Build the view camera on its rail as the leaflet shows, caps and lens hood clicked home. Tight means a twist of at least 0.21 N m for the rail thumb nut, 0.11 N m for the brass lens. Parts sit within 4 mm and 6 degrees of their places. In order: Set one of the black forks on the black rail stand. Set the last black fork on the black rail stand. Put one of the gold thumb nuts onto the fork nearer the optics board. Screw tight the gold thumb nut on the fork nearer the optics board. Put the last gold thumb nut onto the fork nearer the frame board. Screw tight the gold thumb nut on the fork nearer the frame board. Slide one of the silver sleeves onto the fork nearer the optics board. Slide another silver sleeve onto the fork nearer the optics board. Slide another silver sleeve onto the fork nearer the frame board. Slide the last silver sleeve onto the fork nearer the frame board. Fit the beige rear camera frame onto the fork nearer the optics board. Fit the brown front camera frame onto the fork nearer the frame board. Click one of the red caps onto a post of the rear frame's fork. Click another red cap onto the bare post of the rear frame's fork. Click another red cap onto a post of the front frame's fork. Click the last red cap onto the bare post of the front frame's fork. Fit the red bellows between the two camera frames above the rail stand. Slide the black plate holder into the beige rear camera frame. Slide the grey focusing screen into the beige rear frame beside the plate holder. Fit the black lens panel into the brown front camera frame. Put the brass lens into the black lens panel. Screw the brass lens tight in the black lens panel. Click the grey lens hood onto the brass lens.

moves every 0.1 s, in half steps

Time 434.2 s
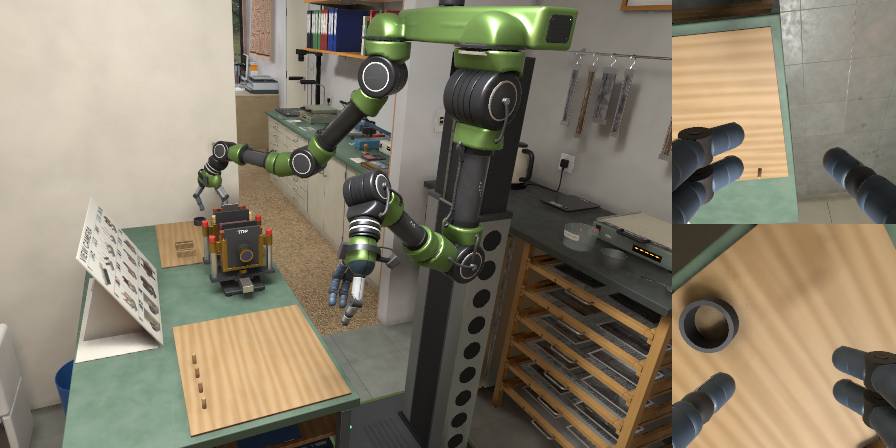C522 R386661681501600500599499486061t500460645i512538646m488538647e481601639 L504625453475596490520495402049t500534646i512467647m488467647e576623510

B527463500
B522471500
R510492497 B512484500
hold
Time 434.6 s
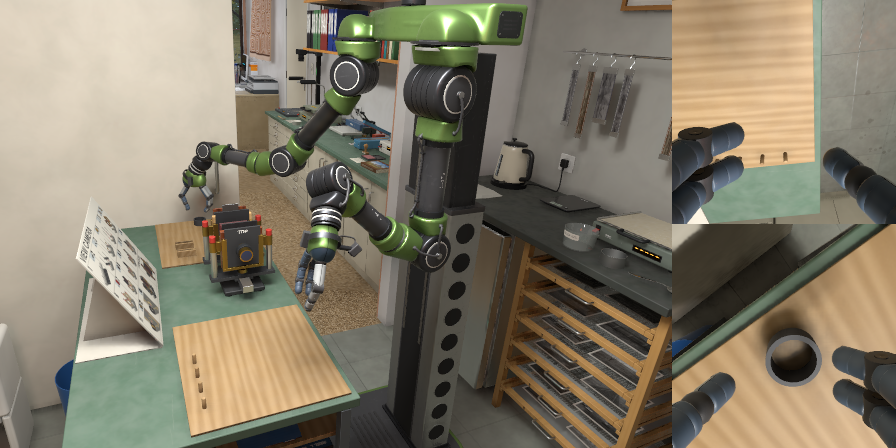C522 R372665690503600499599497486061t500460645i512538646m488538647e468602647 L490625462476597489520494402049t500534646i512467647m488467647e563623518

hold
hold
hold
hold
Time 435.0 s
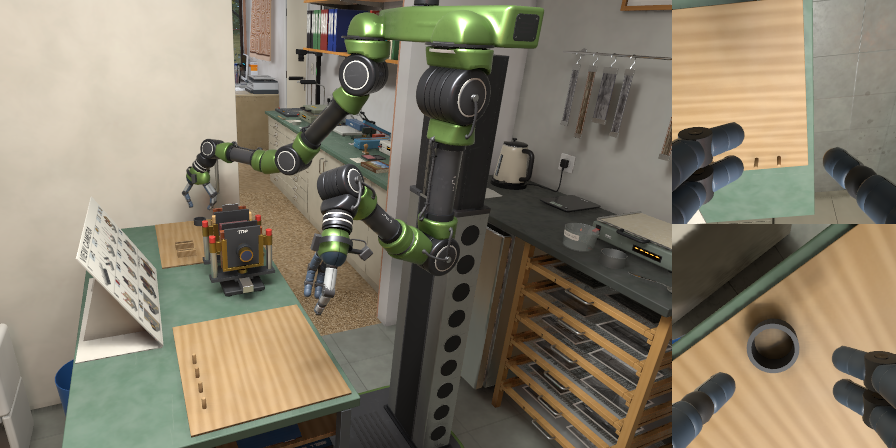C522 R375662688502600500599498486061t500460645i512538646m488538647e468602647 L494625459475596490520495402049t500534646i512467647m488467647e563623518

hold
hold
hold
hold
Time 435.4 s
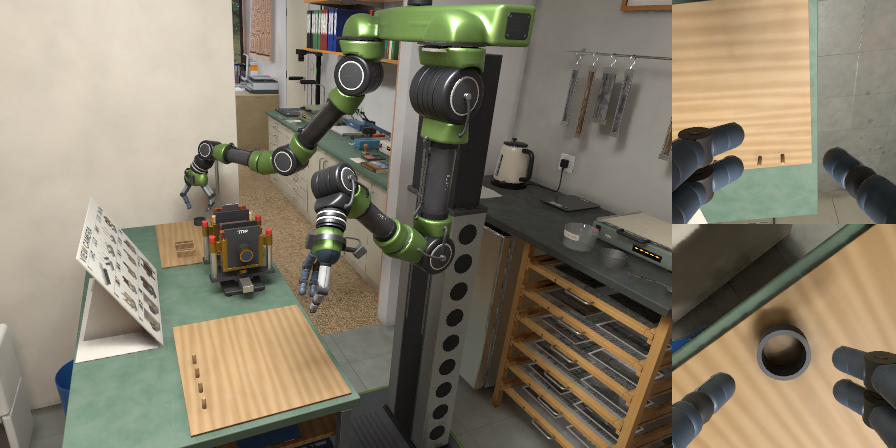C522 R374663689502600500599498486061t500460645i512538646m488538647e468602647 L492625461476596489520494402049t500534646i512467647m488467647e563623518

hold
hold
hold
R500502500
